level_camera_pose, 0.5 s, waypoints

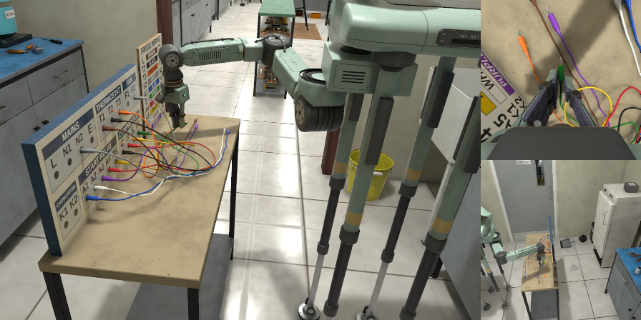R -195 567 1271, 8 99 11, 81 0 -58, 10. Base. Camera 1410, 2 49 87, 100 -4 0
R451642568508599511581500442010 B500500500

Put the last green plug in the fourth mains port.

R452607550501599514600500493000
